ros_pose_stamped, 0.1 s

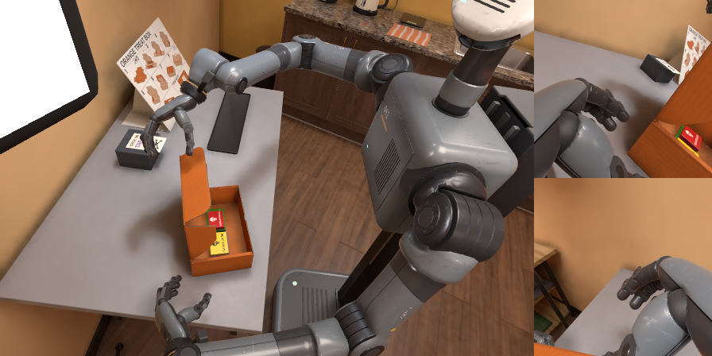R 605 0 296, -19 64 -74, 97 23 -5, 66, tips 17 5 123, 27 88 124, 6 88 124, -16 88 121. L 514 231 69, -29 -85 -43, -95 32 1, 66, tips 17 -6 124, 27 -88 125, 6 -88 124, -16 -88 121. Base. Camera 400 525 804, -4 -69 -73, -99 -7 12
right_pose: {position: {x: 0.6050, y: 0.0004, z: 0.2957}, orientation: {x: -0.585, y: -0.728, z: -0.203, w: 0.294}}
right_gripper: {position: 0.0662}
right_thumb: {thumb_x: 0.0169, thumb_y: 0.0050, thumb_z: 0.1235}
right_index: {index_x: 0.0273, index_y: 0.0877, index_z: 0.1245}
right_middle: {middle_x: 0.0056, middle_y: 0.0878, middle_z: 0.1241}
right_ring: {ring_x: -0.0163, ring_y: 0.0880, ring_z: 0.1213}
left_pose: {position: {x: 0.5142, y: 0.2315, z: 0.0688}, orientation: {x: 0.497, y: -0.685, z: 0.308, w: 0.435}}
left_gripper: {position: 0.0658}
left_thumb: {thumb_x: 0.0168, thumb_y: -0.0057, thumb_z: 0.1235}
left_index: {index_x: 0.0273, index_y: -0.0877, index_z: 0.1249}
left_middle: {middle_x: 0.0056, middle_y: -0.0881, middle_z: 0.1243}
left_ring: {ring_x: -0.0162, ring_y: -0.0877, ring_z: 0.1212}
base: {forward: 0.0000, left: 0.0000, turn_left: 0.000}

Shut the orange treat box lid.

right_pose: {position: {x: 0.6046, y: 0.0026, z: 0.2955}, orientation: {x: -0.585, y: -0.728, z: -0.204, w: 0.294}}
right_gripper: {position: 0.0680}
right_thumb: {thumb_x: 0.0169, thumb_y: 0.0040, thumb_z: 0.1235}
right_index: {index_x: 0.0273, index_y: 0.0897, index_z: 0.1245}
right_middle: {middle_x: 0.0056, middle_y: 0.0898, middle_z: 0.1241}
right_ring: {ring_x: -0.0163, ring_y: 0.0900, ring_z: 0.1213}
left_pose: {position: {x: 0.5143, y: 0.2301, z: 0.0677}, orientation: {x: 0.497, y: -0.684, z: 0.308, w: 0.435}}
left_gripper: {position: 0.0693}
left_thumb: {thumb_x: 0.0168, thumb_y: -0.0027, thumb_z: 0.1235}
left_index: {index_x: 0.0273, index_y: -0.0907, index_z: 0.1249}
left_middle: {middle_x: 0.0056, middle_y: -0.0911, middle_z: 0.1243}
left_ring: {ring_x: -0.0162, ring_y: -0.0907, ring_z: 0.1212}
base: {forward: 0.0001, left: 0.0000, turn_left: 0.000}
